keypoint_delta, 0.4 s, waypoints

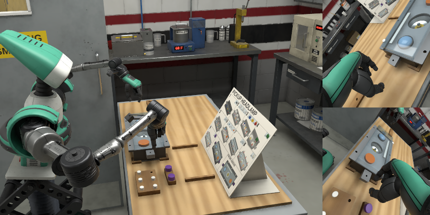R -52 642 1109, 1 100 1, -13 -1 99, 12, tips 15 28 124, 15 66 125, 6 44 75, -10 40 66, -22 39 59. L -164 637 1582, 1 100 0, -94 1 34, 22, tips 15 -21 124, 15 -73 125, 6 -43 74, -10 -40 66, -21 -39 59. Base. Camera 773, -1 40 92, 100 3 0

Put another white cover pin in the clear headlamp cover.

R497541412500499493499500502t500500501i500501500m500500500r500500499l500500500 L500500500496500502504500499t500500500i500500500m500500500r500500500l500500500 B500500500
